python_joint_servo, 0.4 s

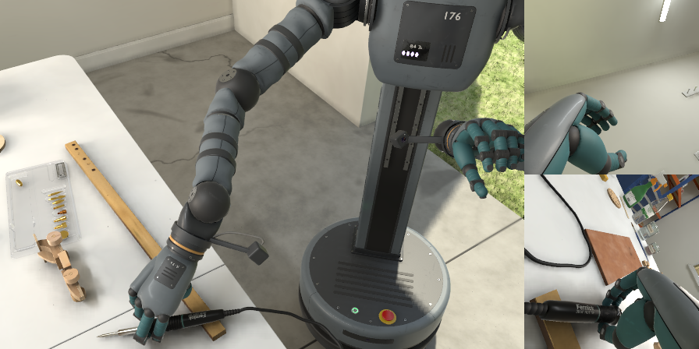R joints 61 36 -60 50 31 -50 29, 638 -371 21, 6 -29 -96, 98 -17 11, 24, tips 15 24 124, 23 59 125, 6 68 125, -10 42 58, -22 41 52. L joints 30 31 -74 127 97 86 -104, 436 81 254, 98 19 -9, -9 1 -100, 39, tips 15 -20 124, 21 -74 126, 4 -74 125, -12 -74 121, -28 -76 109. Torso joints 635. Camera 1064 -104 771, -73 -17 -67, -22 98 0
right.servo_j([1.072, 0.634, -1.045, 0.875, 0.535, -0.872, 0.502])
right.gripper.move(0.024)
right.move_thumb(0.015, 0.024, 0.124)
right.move_index(0.023, 0.059, 0.125)
right.move_middle(0.006, 0.068, 0.125)
right.move_ring(-0.010, 0.042, 0.058)
right.move_little(-0.022, 0.041, 0.052)
left.servo_j([0.531, 0.543, -1.299, 2.225, 1.686, 1.503, -1.811])
left.gripper.move(0.039)
left.move_thumb(0.015, -0.020, 0.124)
left.move_index(0.021, -0.074, 0.126)
left.move_middle(0.004, -0.074, 0.125)
left.move_ring(-0.012, -0.074, 0.121)
left.move_little(-0.028, -0.076, 0.109)
torso.move(0.635)

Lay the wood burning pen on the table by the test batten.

right.servo_j([1.083, 0.644, -1.028, 0.901, 0.540, -0.906, 0.488])
right.gripper.move(0.010)
right.move_thumb(0.016, 0.029, 0.123)
right.move_index(0.024, 0.057, 0.125)
right.move_middle(0.006, 0.064, 0.124)
right.move_ring(-0.010, 0.042, 0.057)
right.move_little(-0.021, 0.040, 0.053)
left.servo_j([0.539, 0.544, -1.304, 2.227, 1.691, 1.508, -1.814])
left.move_thumb(0.015, -0.019, 0.124)
left.move_ring(-0.012, -0.073, 0.122)
torso.move(0.624)
